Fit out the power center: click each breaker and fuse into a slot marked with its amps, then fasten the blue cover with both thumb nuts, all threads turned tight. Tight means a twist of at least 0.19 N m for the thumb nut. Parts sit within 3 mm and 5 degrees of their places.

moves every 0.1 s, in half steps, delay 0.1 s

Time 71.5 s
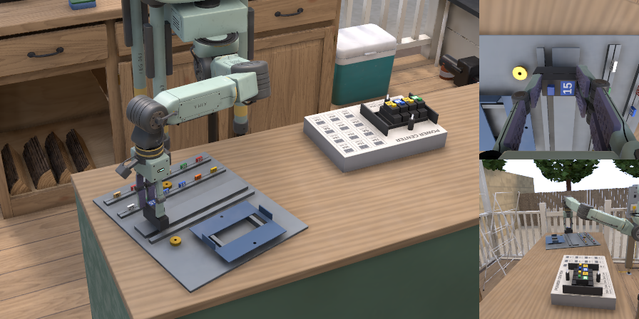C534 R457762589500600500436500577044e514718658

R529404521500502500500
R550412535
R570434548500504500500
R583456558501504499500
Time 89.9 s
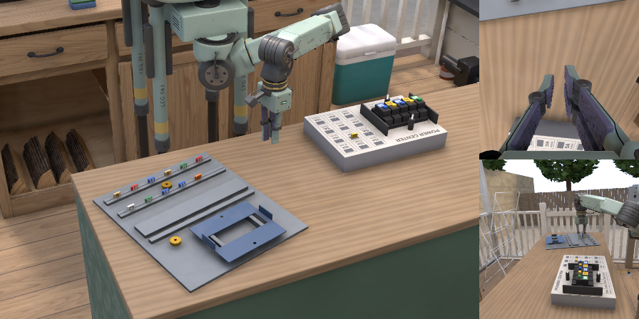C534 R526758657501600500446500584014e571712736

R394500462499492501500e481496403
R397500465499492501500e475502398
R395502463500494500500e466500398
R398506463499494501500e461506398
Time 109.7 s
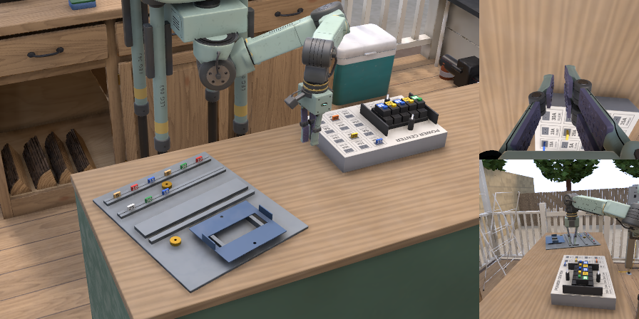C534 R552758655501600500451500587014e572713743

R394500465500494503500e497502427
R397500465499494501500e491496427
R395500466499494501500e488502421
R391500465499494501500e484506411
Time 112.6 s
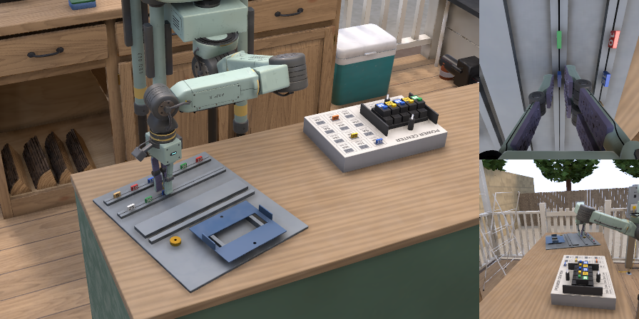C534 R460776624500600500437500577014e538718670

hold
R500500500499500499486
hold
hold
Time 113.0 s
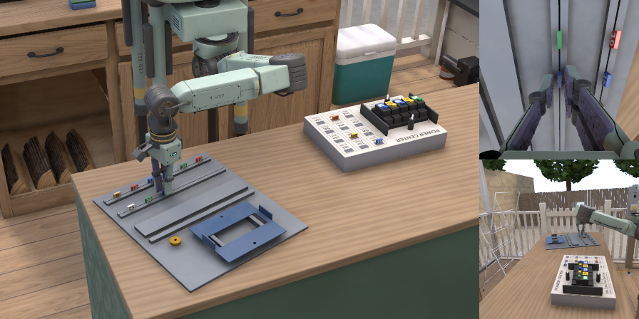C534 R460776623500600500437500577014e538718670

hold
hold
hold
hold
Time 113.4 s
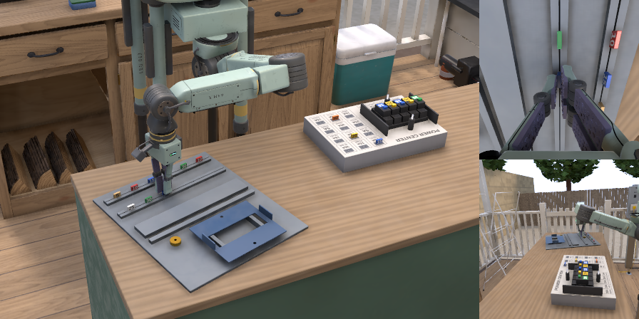C534 R460776623501600500437501577005e538718670

hold
hold
hold
R500482500
R503460503
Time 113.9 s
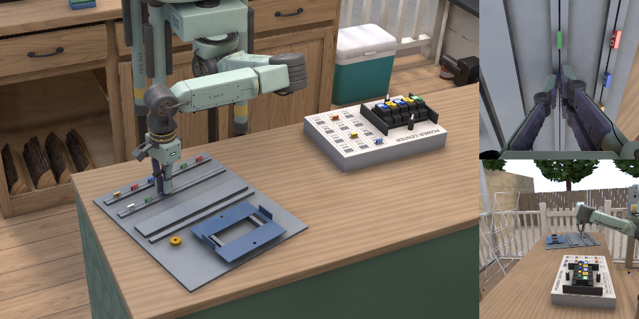C534 R460776623501600500437501577004e538718670

R514436508
R532422513501502501500
R559428522501504501500
R581446534500506500500
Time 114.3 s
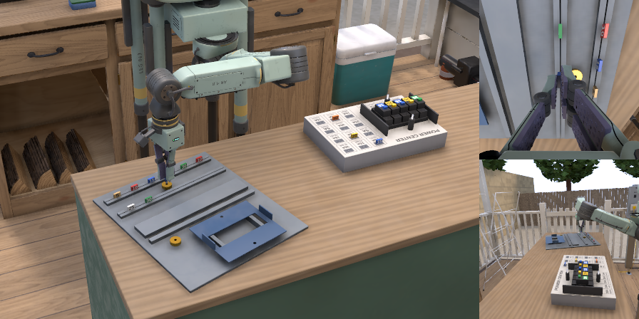C534 R464764625500600500437500578004e539713674

R598470541500506500500
R604486544501506499500
R606496544501506499500
R605500545501508499500
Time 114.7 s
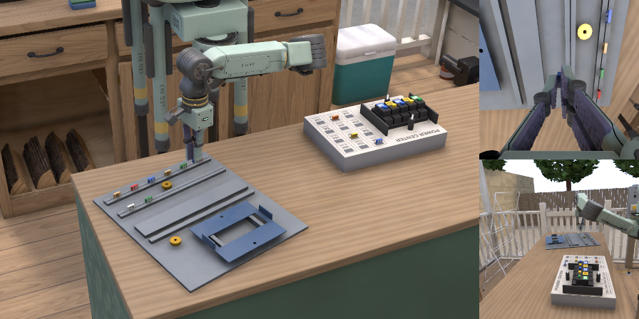C534 R482756633500600499440501580004e553712688

R609502547503508500500
R606502544503506500500
R605502542501506499500
R605502545501508499500e540518592
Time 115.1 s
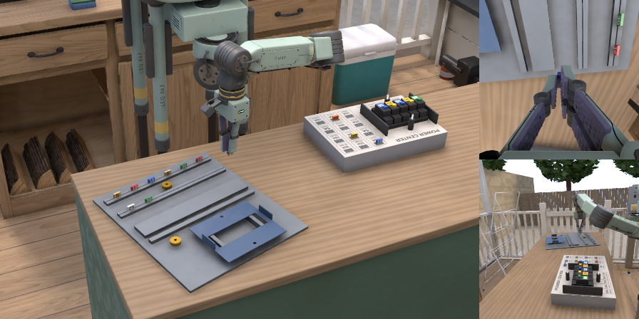C534 R504756643499600499445500583004e566717705

R605502545501508499500e531506599
R606500544501506499500e524506598
R606500544501506499500e514494603
R604500544501508499500e509500593
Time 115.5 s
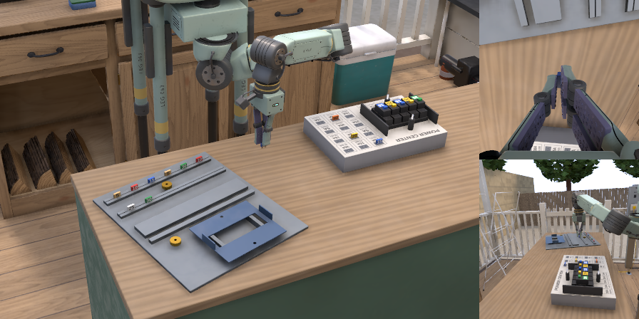C534 R526756652500600500449500586004e573720726

R604500544501508499500e504496590
R605500542500506500500e498496585
R606500544500506500500e496500578
R602502543501506499500e489492571
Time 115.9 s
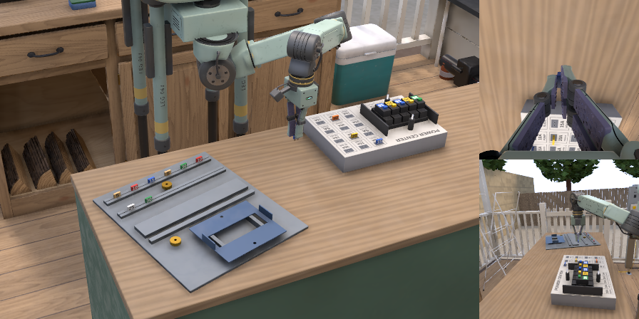C534 R548756662499600500453500589004e574720745

R601506541501506499500e488494563
R592510539500506497500
R576520532499506499500
R555528523e497510527
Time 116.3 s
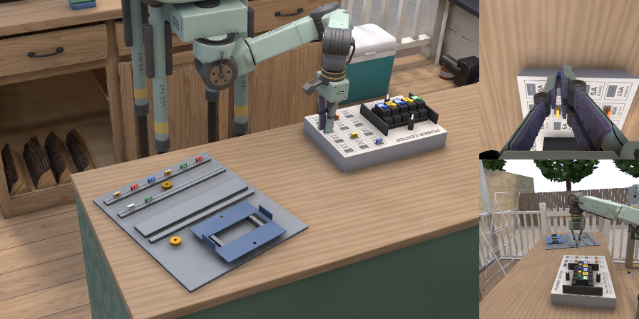C534 R569757671499600500458500591004e572720758

R530530512501502499500e492492520
R510526504e492486512
R500516500e496494504
Re499498501
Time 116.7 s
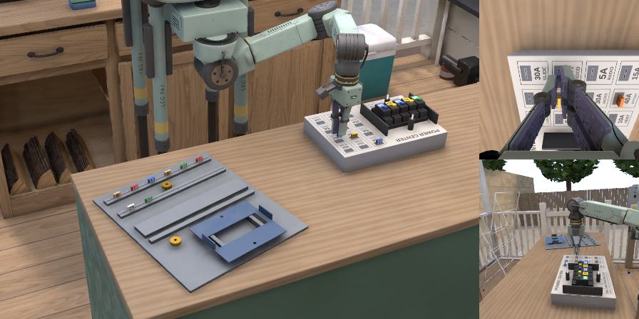C534 R576763675500600500459500591004e571721763

hold
hold
R500504500
R500506500
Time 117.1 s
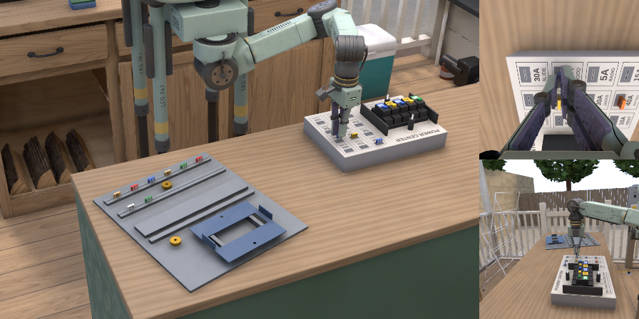C534 R576764675500600500459500591004e571721763

R500506500
R500508500
R500514500
R500520500
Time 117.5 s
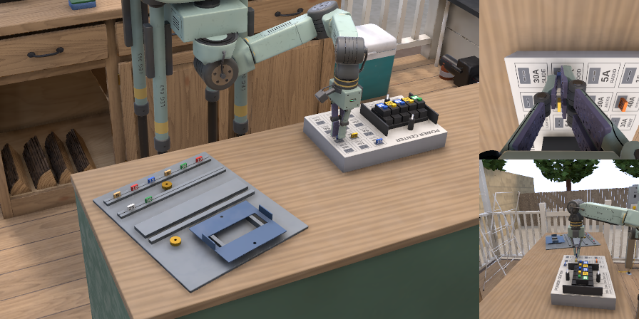C534 R576765675500600500459500591004e571721763

R500528500
R500534500
hold
R500526500
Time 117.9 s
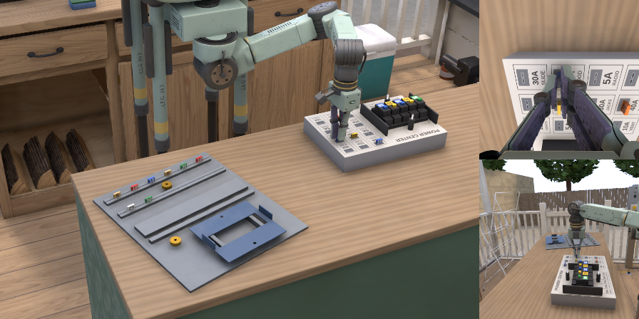C534 R576767675501600499459501591004e572722763

R500512500
R500500500
R500496500
hold
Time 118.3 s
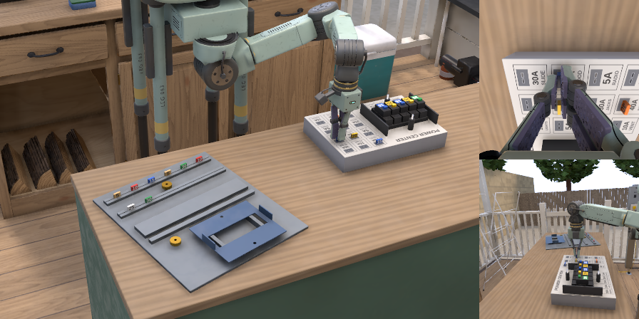C534 R576766675500600500459500591004e571722763

hold
R500496500500500500510
R500496500500500500508
hold
hold
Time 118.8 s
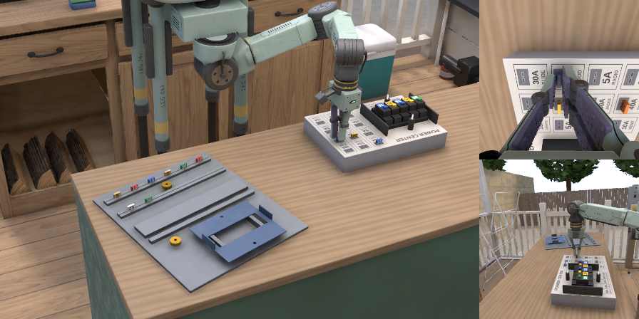C534 R576766675500600500459500591012e571722763

R499492499
R494474497
R475464488500498500500
R447466475500496500500
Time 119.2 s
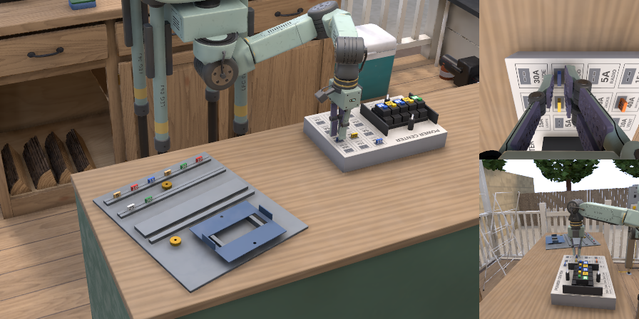C534 R576764674500600500459500591014e571721763

R421474465500496500500
R403484457500496500500
R401494454499494501500
R396498453499494501500
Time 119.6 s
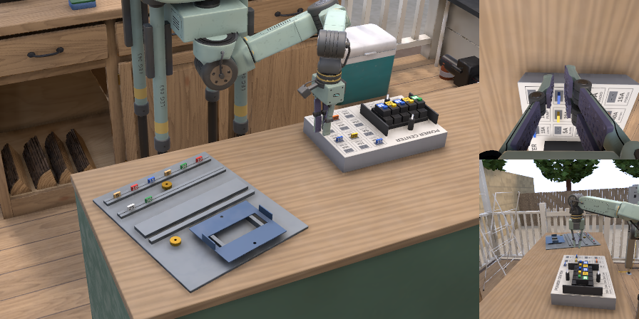C534 R562758668500600500457500590014e571715756

R398500455499494501500e504494428
R395500452500494500500e504496419
R396502453501494501500e502504412
R399500453500492503500e496506407
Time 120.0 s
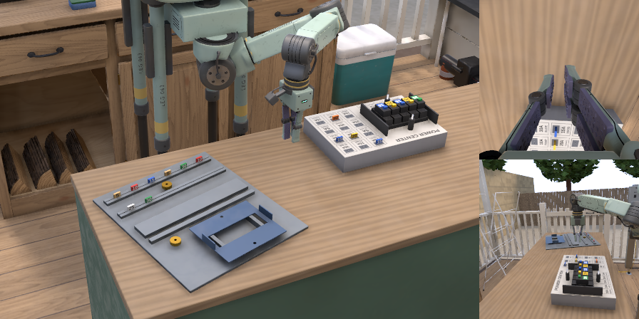C534 R540758657501600500453500588014e571712741

R399500453499492501500e491502407
R399500453499494501500e485508399
R399500456500494500500e476502402
R398500455499494501500e465494405
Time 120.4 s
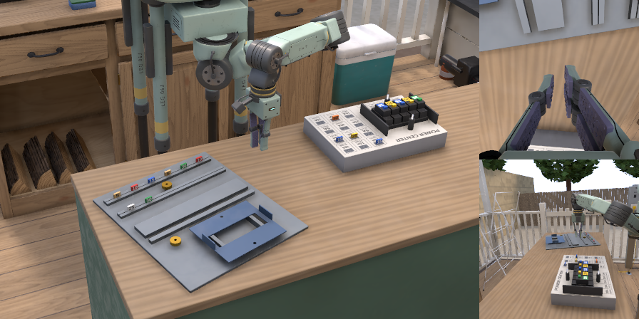C534 R519758647500600500448500586014e569712720

R396500453499494501500e461504398
R398500455499494501500e455508401
R399500453499494501500
R396498453499494501500e437500409
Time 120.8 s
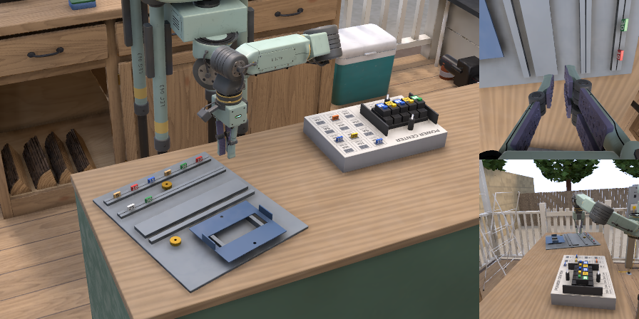C534 R498758638500600500444500583014e561712699

R398498455500494500500e435514408
R399502453500494500500e429508415
R398504452499494501500e421496427
R401506454497494500500e420494440
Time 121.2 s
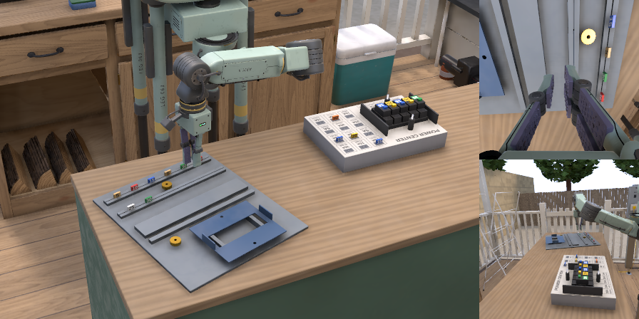C534 R476758627500600501441499580014e547713680

R402516456497494500500
R412534460499496501500
R434548469499496501500
R461556480
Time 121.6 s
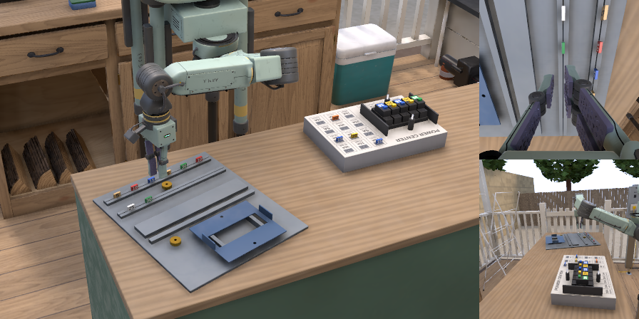C534 R456761618500600501437500578014e530713667

R483550489
R496538496
R500526500
R501512501
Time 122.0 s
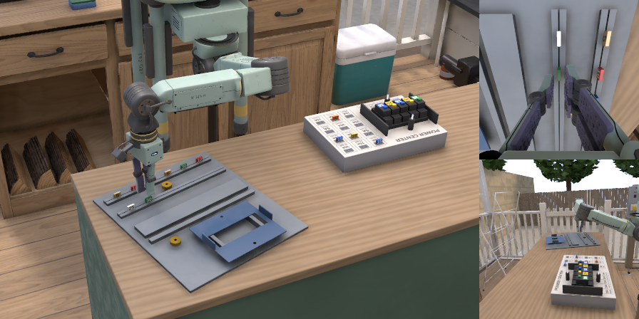C534 R450771615500600500437500577014e526717663

hold
hold
R500508500
R501516499
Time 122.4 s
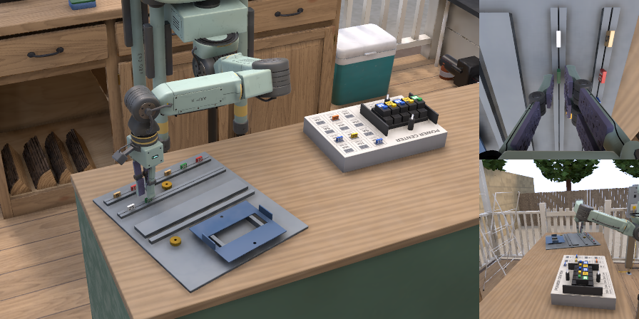C534 R450773615500600500437500577014e527718663

R501520499
R500518500
R500512500
R500508500
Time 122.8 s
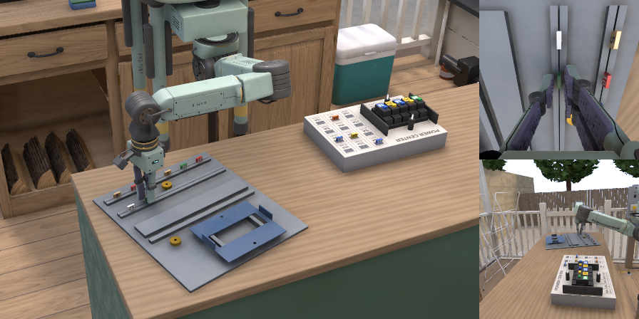C534 R450777615500600500437500577014e527720663

hold
hold
R500500500500500500486
hold
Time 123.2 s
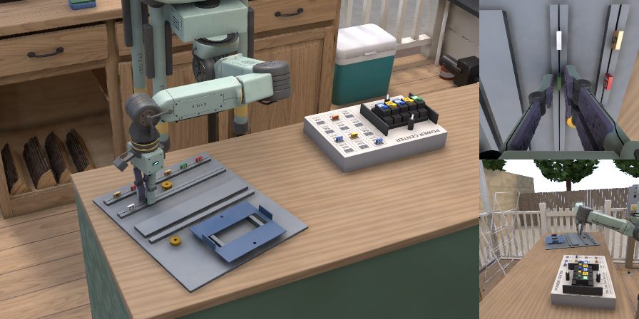C534 R450777615500600500437500577014e527720663

hold
hold
hold
hold
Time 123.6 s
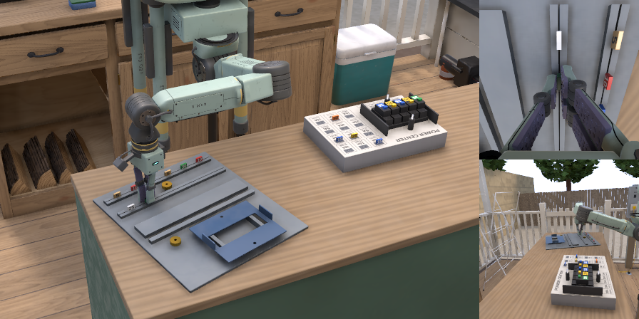C534 R450777615500600500437500577005e527720663

hold
hold
hold
hold
R500480500
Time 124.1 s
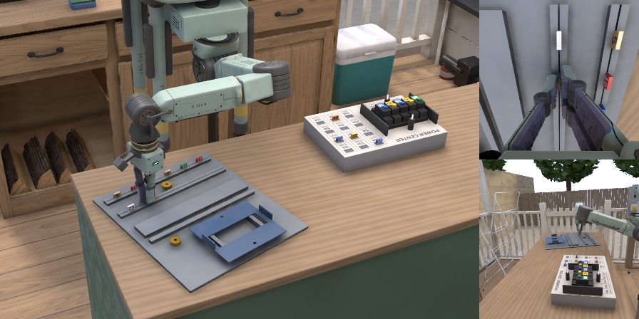C534 R450777615500600500437500577004e527720663

R504460501
R517434505
R533422511
R560428520500502500500
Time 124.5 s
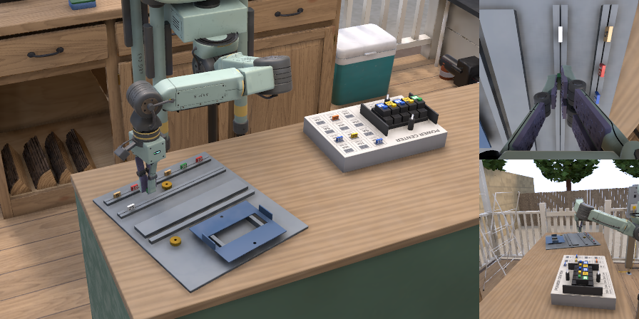C534 R453768616500600500437500577004e528717664

R585446529500506500500
R599470534501506499500
R606486538501506499500
R609496538501506499500
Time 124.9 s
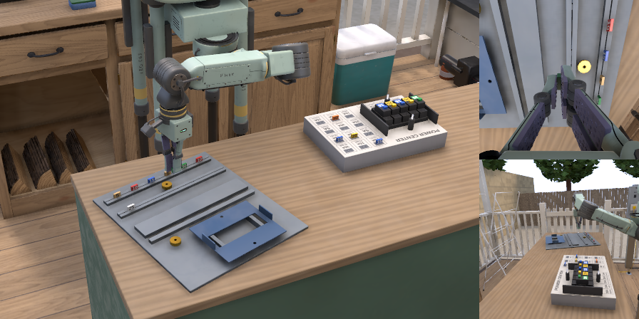C534 R470758622500600499439501579004e540712674

R610500537503506500500
R608502537503508500500
R608502537501508499500
R609502538501506499500
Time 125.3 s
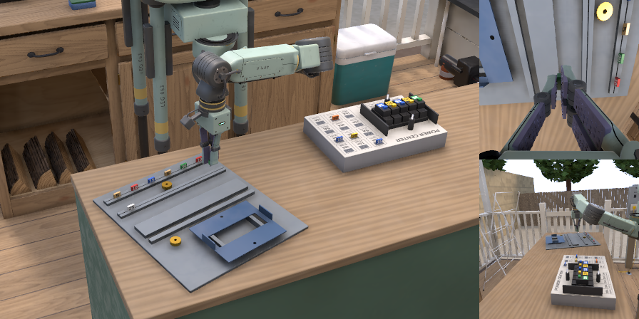C534 R493757631500600500444500583004e556715689

R608500537500506500500
R610502537500506500500
R608502537501506499500
R608500537501506499500e530500585
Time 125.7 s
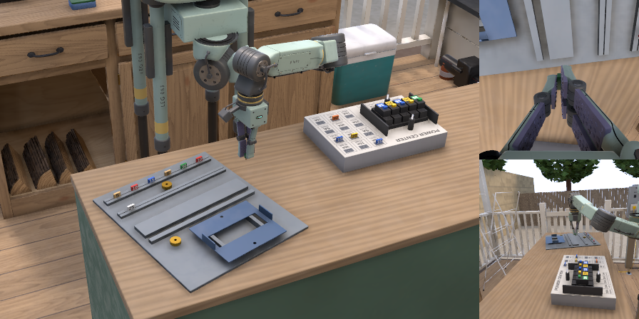C534 R516758639499600499447500585004e568720706

R606500535501506499500e523494587
R608500537501506499500e520502581
R609502538501506499500e513494586
R609500538500506500500e509494582
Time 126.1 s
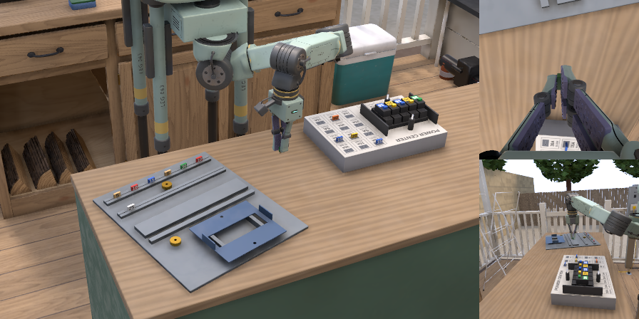C534 R538758647500600500451500587004e573721724

R608498537500506500500
R608500537500506500500e502502562
R608502537501506499500e495488561
R603504535500506497500e498496550
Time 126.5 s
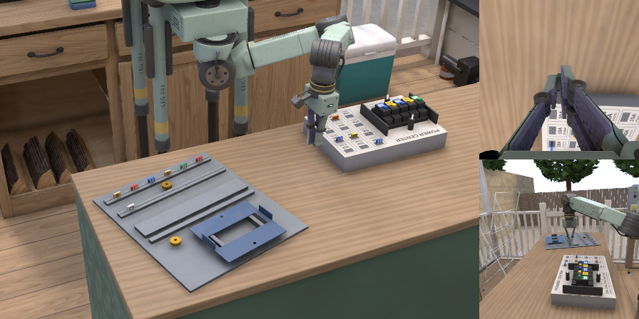C534 R561758655499600500455500589004e575721740

R596510532500506497500e503514538
R579522527501506499500e504520528
R557528520
R530528509e502510515
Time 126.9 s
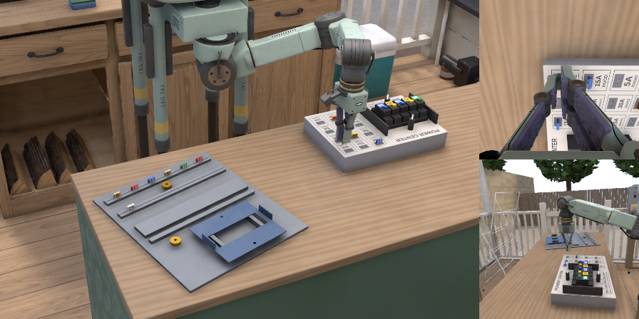C534 R579761662499600500459500591004e575723748

R509526502e499500510
R500516500e497494506
hold
R500500500
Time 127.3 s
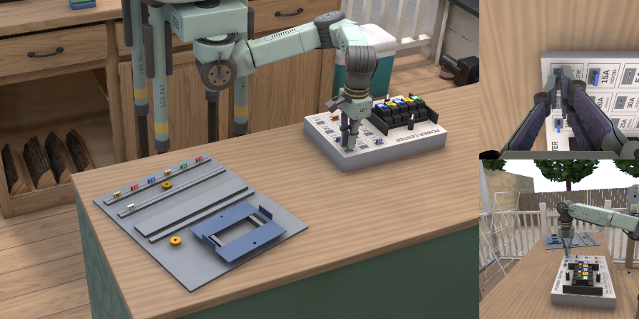C534 R582765663500600500459500591004e575724750

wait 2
R499502499
R499504499
R500506500
R500508500
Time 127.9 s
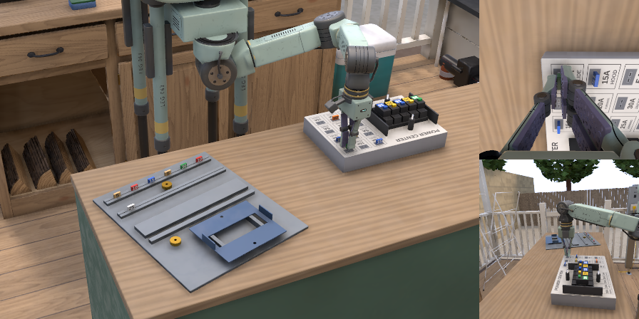C534 R582766663500600500459500591004e575724750

R500514500
R500522500
R500530500500502500500
R500538500
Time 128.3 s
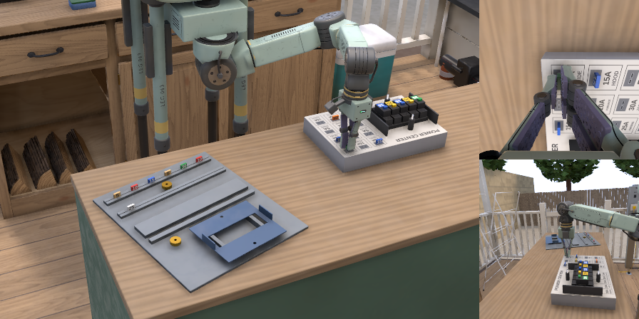C534 R582766663500600500459500591004e575724751

R500532500
R500526500
R500514500501500501500
R500500500
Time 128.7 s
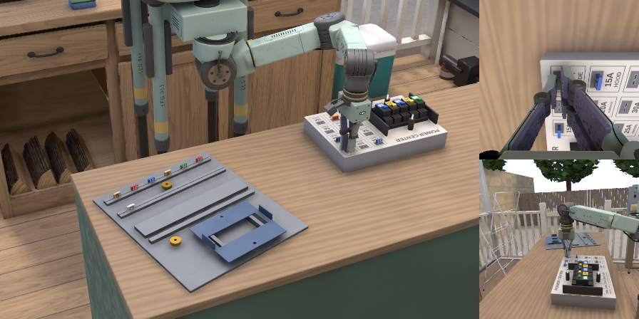C534 R582768663501600499460501591004e575725751

R500498500
R500496500
hold
hold
R500496500500500500510
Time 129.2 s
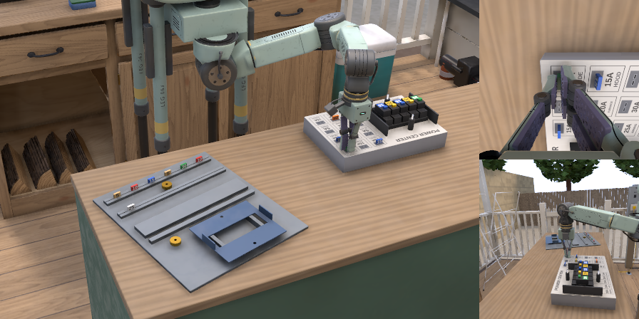C534 R582768663500600500460500591004e575725751

R500496500500500500508
hold
hold
R499492499
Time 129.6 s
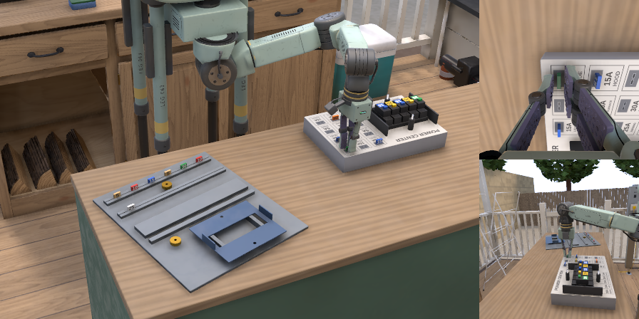C534 R582767663500600500459500591014e575725751

R496474499
R478462491500498500500
R450460481
R421472471500496500500
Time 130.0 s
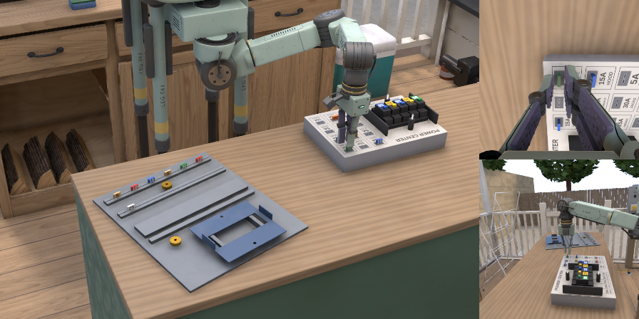C534 R579762661500600500459500591014e574722750

R402484464500494500500
R395492460500494500500
R394498459500494500500
R395500460500494503500
